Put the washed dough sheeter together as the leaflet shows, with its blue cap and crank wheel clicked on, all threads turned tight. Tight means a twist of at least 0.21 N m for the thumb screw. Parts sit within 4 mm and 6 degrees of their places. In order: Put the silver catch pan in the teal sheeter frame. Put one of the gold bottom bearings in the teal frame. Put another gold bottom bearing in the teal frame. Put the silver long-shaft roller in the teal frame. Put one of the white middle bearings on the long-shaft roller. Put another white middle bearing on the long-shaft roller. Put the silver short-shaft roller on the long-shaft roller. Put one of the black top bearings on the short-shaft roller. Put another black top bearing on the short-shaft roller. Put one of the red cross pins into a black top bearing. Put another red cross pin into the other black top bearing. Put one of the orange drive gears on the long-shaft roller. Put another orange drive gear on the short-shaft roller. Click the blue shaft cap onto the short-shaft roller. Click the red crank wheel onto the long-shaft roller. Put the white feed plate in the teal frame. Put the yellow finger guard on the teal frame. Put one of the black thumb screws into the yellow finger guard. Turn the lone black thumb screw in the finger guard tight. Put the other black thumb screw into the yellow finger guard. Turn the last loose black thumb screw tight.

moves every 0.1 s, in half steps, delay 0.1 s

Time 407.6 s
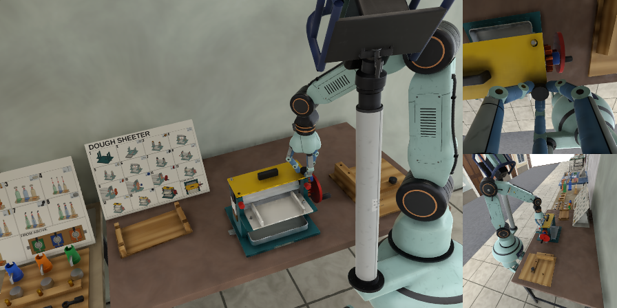C535 R543687493500600500595500467023t500481646i517510646m484510646e605578453

Rt500500499i499500500m501500500
Rt500498500i502501500m498501500
R500500500t500496500i503502500m497502500
Rt500495500i504503500m496502500
Rt500495500i504503500m496502500
Rt500498500i502501500
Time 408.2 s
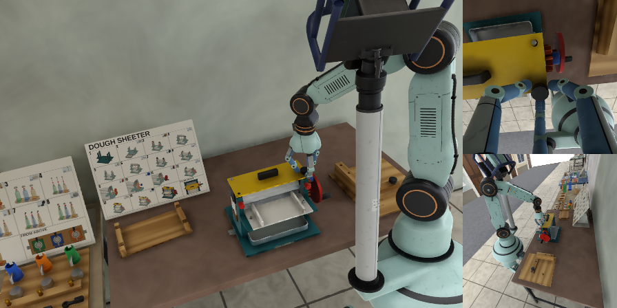C535 R543687493500600500595500467032t500476647i521512646m480512646e605578453

hold
R500500500500476500500
R500500500500436500500
R500500500500408500500
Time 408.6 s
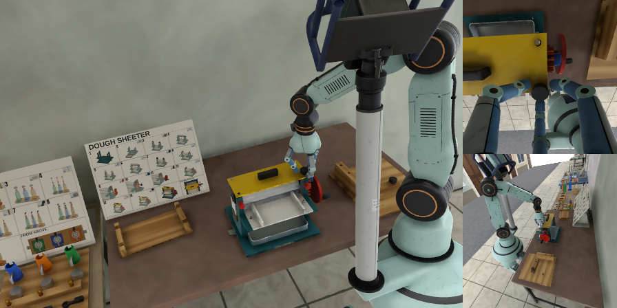C535 R543687493500600500598500481037t500474647i523513646m478514646e605578453

R500500500500398500500
R500500500500398500500
R501500502498398501500
R501500502498396501500
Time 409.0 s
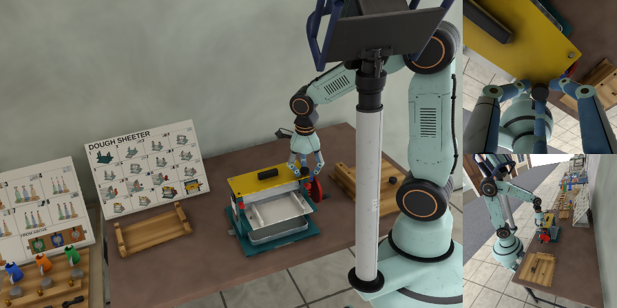C535 R543687493500600500584499553037t500474647i523513646m477514646e605578454

R500500500500396500500
R499500498500398500500
R500500500500398500500
R500500500498398501500
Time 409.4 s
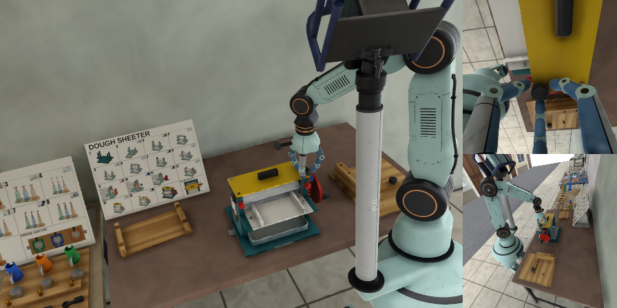C535 R543687493500600500522500598037t500474647i523513646m477514646e605578453

R500500500498398501500
R500500500500398500500
R500500500500398500500
R500500500500398500500
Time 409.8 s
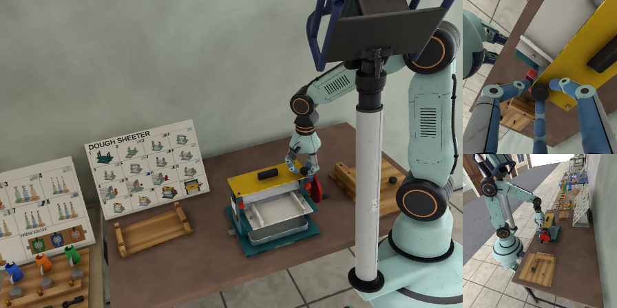C535 R543687493500600500456500590037t500474647i523513646m477514646e605578453

R500500500500398500500
R500500500500396500500
R500500500500396500500
R500500500500398500500
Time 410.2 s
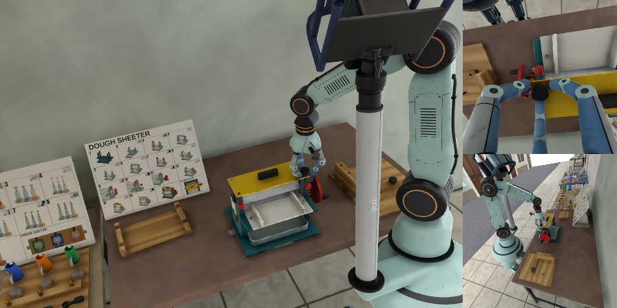C535 R543687493500600500403500524037t500474647i523513646m477514646e605578453

R500500500498398501500
R500500500498398501500
R500500500500398500500
R500500500500398500500
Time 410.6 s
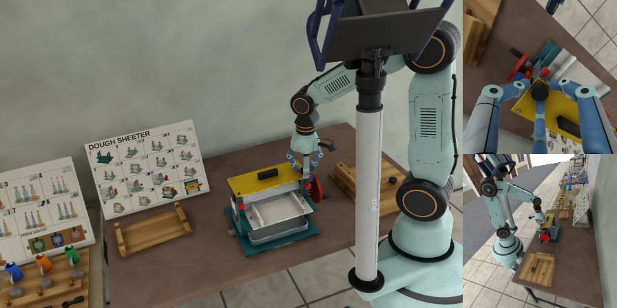C535 R543687493500600500414500449037t500474647i523513646m477514646e605578453

R500500500500398500500
R500500500500396500500
R500500500500398500500
R500500500500398500500
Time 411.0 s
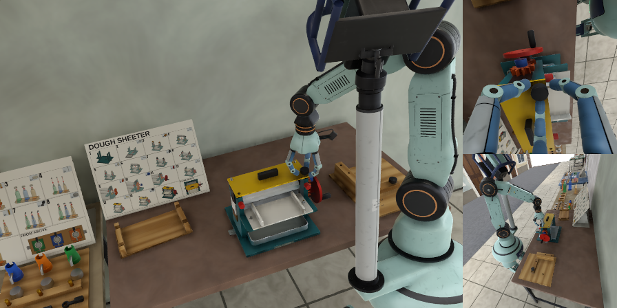C535 R543687493500600500474500403037t500474647i523513646m477514646e605578454

R500500500500398500500
R500500500500398500500
R500500500498398501500
R500500500498420501500
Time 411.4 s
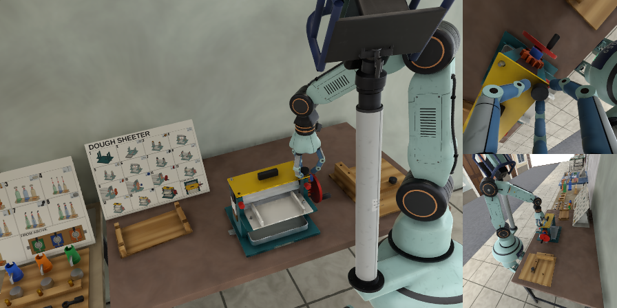C535 R543687493501600500549500413037t500474647i523513646m477514646e605578454

R500500500500462500500
hold
hold
Rt500505500i497498500m504497500
hold
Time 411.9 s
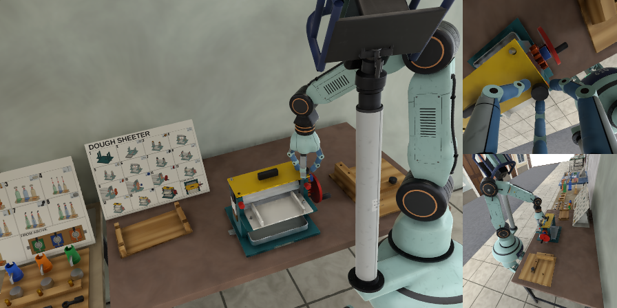C535 R543687493501600500570500429037t500474647i523513646m477514646e605578454

Rt500505500i497498500
Rt500505500i497498500m504498500
Rt500500499i497498501m504498500
Rt500499499i497498500m500499500
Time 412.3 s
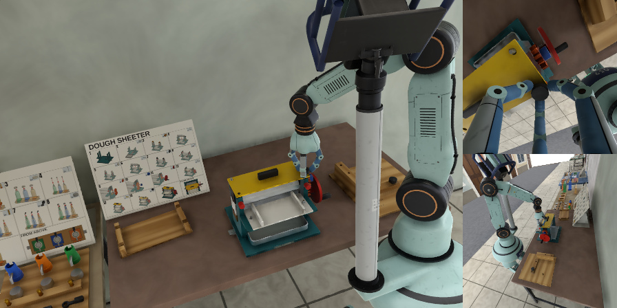C535 R543687493501600500570500429028t500479647i520511646m481511647e605578454

Rt500506498i496498498m505497498
Rt500514495i488493493m514492493
Rt500517493i484491491m518490490
hold
R502500499500506500500t500514494
R502500499500542500500
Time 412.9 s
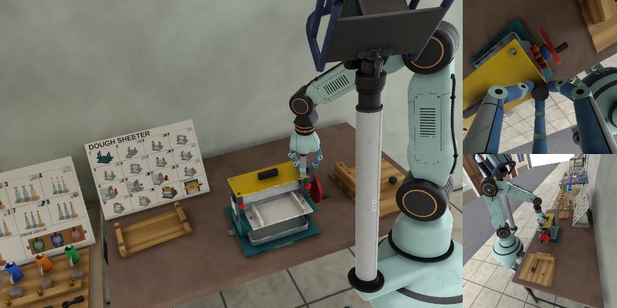C535 R543687493501600500570500429024t500480646i518510646m483510646e605578454

R502500499500582500500t500515493i483491491m517489490
R502500499500600500500t500517492i481490489m519488488
R502500499502604499500t500519491i479489488m521486487
R502500499502604499500t500520491i478488487m522486486
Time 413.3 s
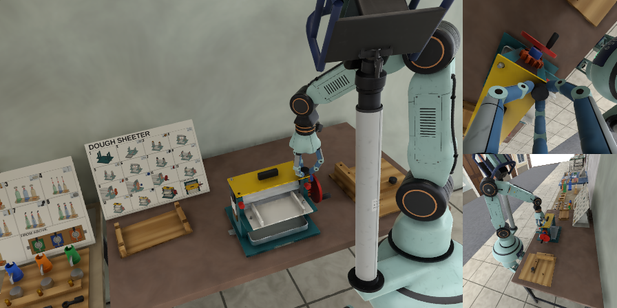C535 R543687493500600500527500404024t500480646i518509646m483510646e605578454

R500500500500602500500t500520490
R500500500500604500500
R502500499500604500500
R502500499500602500500
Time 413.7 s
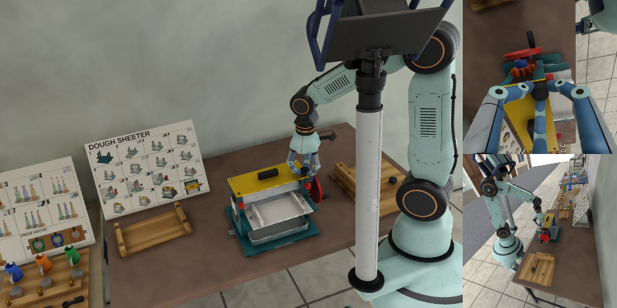C535 R543687493500600500452501412023t500481646i518509646m483510646e605578454

R500500500500604500500
R500500500500604500500
R500500500500602500500i478489487m522485486
R500500500500602500500
